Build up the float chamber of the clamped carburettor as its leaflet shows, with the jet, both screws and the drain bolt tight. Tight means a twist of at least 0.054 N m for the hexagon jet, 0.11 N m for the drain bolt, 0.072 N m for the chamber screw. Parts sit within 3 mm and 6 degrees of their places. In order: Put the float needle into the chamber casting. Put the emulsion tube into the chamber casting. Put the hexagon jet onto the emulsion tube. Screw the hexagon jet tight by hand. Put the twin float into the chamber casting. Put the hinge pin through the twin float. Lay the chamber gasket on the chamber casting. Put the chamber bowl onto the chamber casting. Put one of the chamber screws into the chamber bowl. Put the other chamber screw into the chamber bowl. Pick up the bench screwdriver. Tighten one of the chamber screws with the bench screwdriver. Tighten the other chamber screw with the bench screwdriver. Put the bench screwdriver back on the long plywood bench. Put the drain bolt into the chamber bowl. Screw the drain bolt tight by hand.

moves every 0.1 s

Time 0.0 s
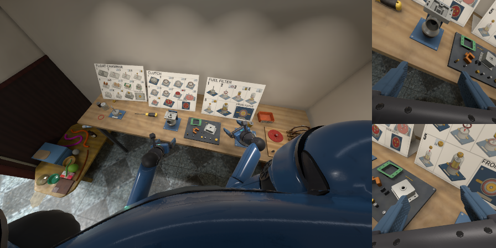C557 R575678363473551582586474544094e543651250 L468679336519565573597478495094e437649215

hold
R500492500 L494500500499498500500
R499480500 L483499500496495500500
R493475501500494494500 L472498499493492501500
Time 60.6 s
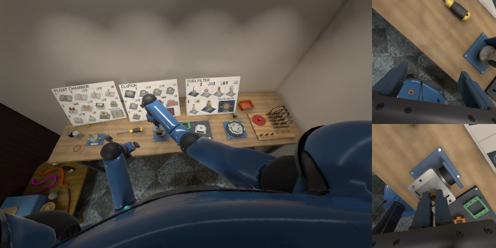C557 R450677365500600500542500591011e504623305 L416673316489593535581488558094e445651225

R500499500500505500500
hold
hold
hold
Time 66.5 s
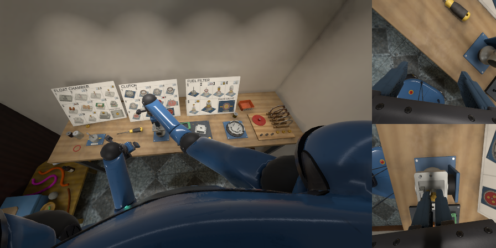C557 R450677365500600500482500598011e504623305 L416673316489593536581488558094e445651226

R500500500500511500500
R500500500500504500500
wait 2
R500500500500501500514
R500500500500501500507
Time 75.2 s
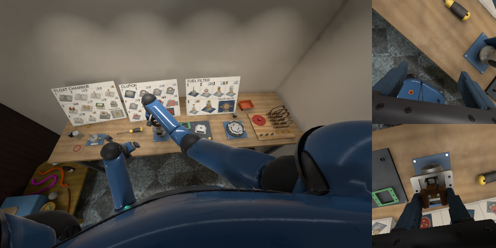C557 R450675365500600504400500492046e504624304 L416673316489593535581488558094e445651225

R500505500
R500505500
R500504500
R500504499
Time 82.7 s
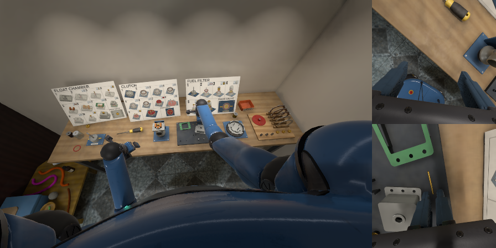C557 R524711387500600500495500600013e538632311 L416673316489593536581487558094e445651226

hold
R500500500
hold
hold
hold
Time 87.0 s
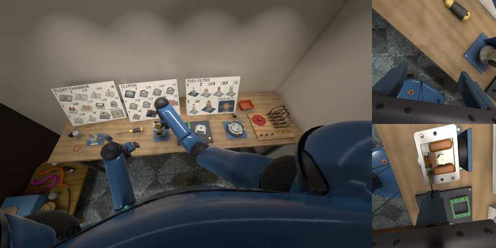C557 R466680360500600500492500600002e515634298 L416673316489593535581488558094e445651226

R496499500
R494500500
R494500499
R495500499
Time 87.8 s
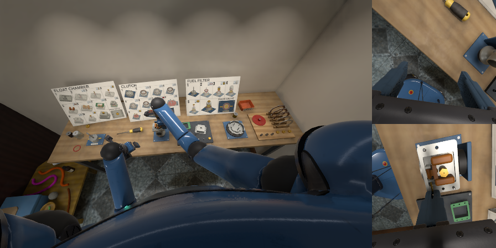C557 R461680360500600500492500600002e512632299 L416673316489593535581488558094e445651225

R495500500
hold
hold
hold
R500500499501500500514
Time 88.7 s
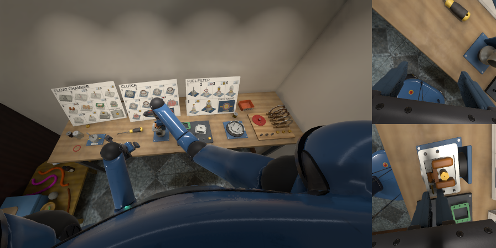C557 R460680359500600500492500600013e512632299 L416673316489593536581488558094e445651226

R508500499
R509500497
R504499494
R498499493
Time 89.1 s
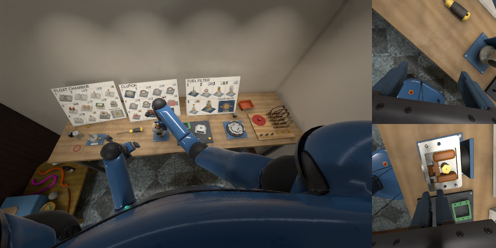C557 R463680358499600500492500600013e513634297 L416673316489593535581488558094e445651225

R494500495
R493500498
R493500500
R495500500
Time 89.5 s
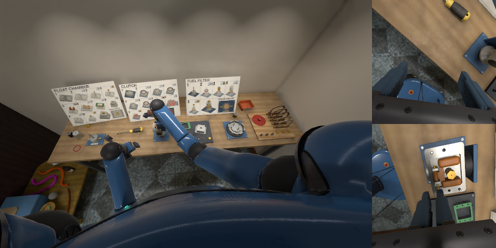C557 R460680357500600500492500600013e512633297 L416673316489593536581488558094e445651226

hold
R499499500501500500500
hold
R500500499
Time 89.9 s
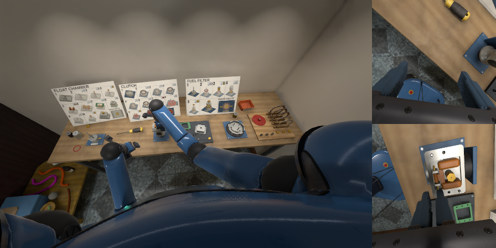C557 R460680357500600500492500600013e512633297 L416673316489593535581488558094e445651225

hold
hold
hold
hold
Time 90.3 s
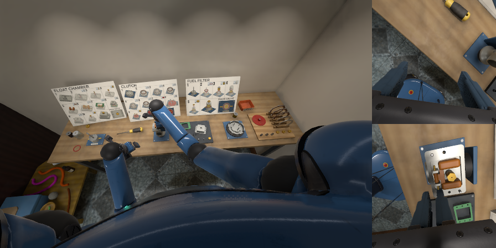C557 R460680357500600501492499600013e512633297 L416673316489593535581488558094e445651225

R503490501500497499500
R506482503501492499506
R511485507504482498500
R517494511507472496527
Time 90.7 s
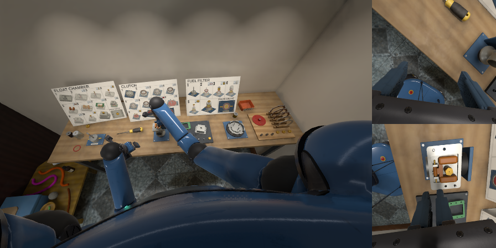C557 R463675359501600504478497597013e513633297 L417673316489593536581488558094e445651226

R522502515510469495500
R525508519512468496540
R528513522513468495532
R531517523513468493540
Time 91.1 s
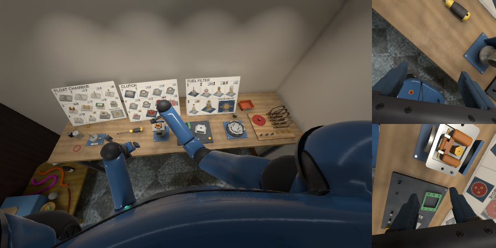C557 R472677365502598519439486578057e520639292 L416673316489593535581487558094e445651226

R533521523510468491527
R533524523507467489516
R531526521504467489500
R528526519502467490500
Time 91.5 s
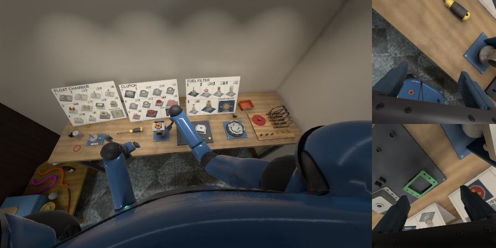C557 R487688376503594533406491532094e527642289 L416673316489593536581487558094e445651226

R523526515502468492500
R518525512502471494500
R512522507502478497500
R506517504502486499500
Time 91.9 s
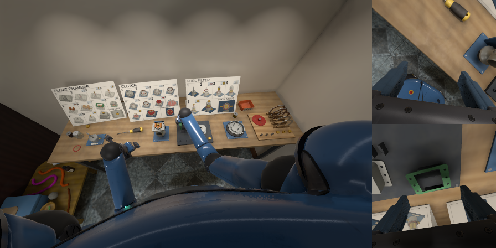C557 R495699382496593536401500490094e532644289 L416673316489593535581488558094e445651225

R502510501501494500500
hold
hold
hold
hold
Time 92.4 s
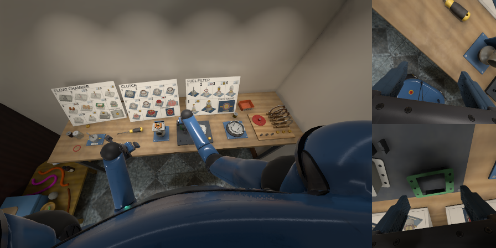C557 R496701382494593536401500485094e533644288 L416673316489593535581488558094e445651226

R500506500
R500512501
R500514501500499500500
R500511500
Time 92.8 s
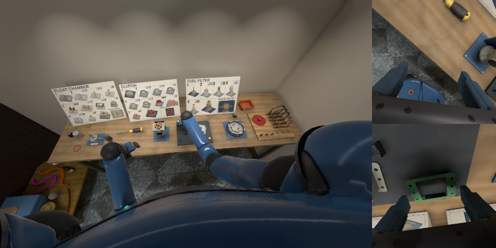C557 R496706383494593536401500484094e533644289 L416673316489593536581488558094e445651226

R500506499
R500502499
hold
R500500500500500500460
R500500500500500500460
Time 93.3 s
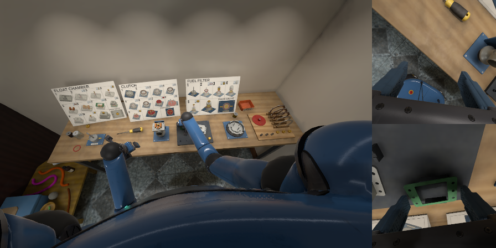C557 R496707382494593536401500484094e533644289 L416673316489593536581488558094e445651226

R500499500500500500460
hold
R500500500500500500460
R500500500500500500490
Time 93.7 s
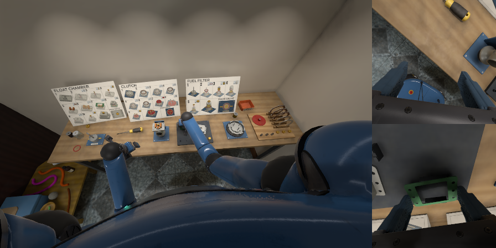C557 R496707382494593536401500484083e533644289 L416673316489593535581488558094e445651225

R500500500500500500490
R500500500500500500490
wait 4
R499489499
R497477499500501500500
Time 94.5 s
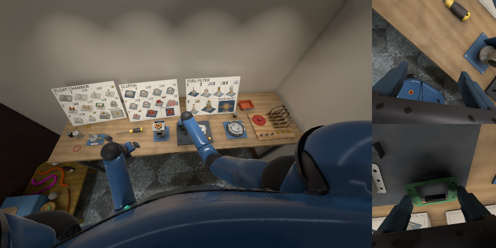C557 R496704382494593536401500484083e533644289 L416673316489593535581488558094e445651225

R493467498
R489460496500501500500
R482458493
R475460491500501500500
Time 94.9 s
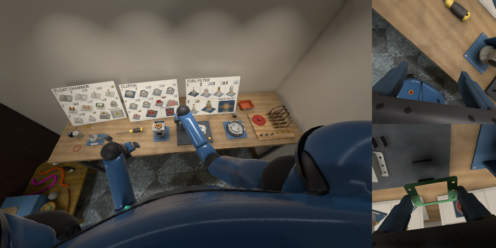C557 R489687380494593537401500485083e531644289 L416673316489593535581488558094e445651226

R469465489500502500500
R465469487
R462474486499502500500
R460478484499502500500
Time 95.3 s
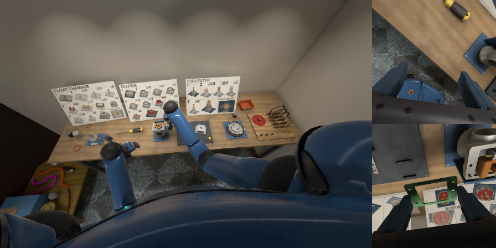C557 R474674374496593536401500489083e523641290 L416673316489593535581488558094e445651226

R458483484
R456488484500501500500
R459495485500502500500
R464503486500502500500
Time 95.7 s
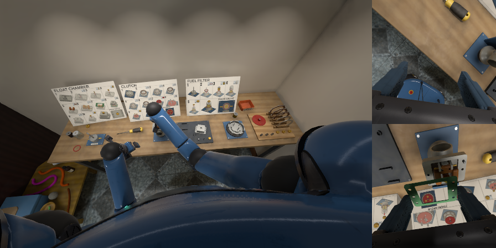C557 R455670368497593537400500491083e513636292 L416673316489593535581488558094e445651226

R476509490
R488512495500501501500
R496509498
hold
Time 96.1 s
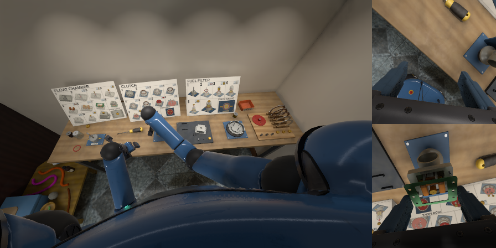C557 R450674366497593537400500493083e510635291 L416673316489593535581488558094e445651226

hold
hold
R500503500
R500507500
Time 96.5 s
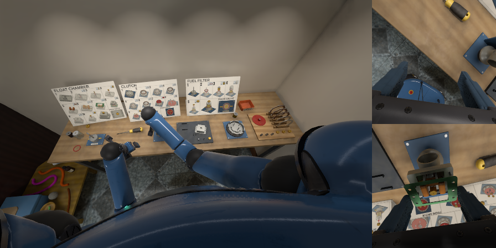C557 R450675366497593537400500492083e510635291 L416673316489593536581488558094e445651226

hold
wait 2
R500500500
hold
R500502500
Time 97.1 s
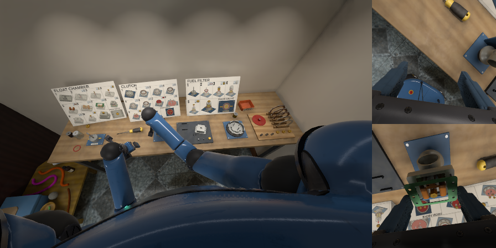C557 R450676366497593537400500492083e510635291 L416673316489593535581488558094e445651226

R500504500
R500505500500499499500
R500504500
R500504500500500500500
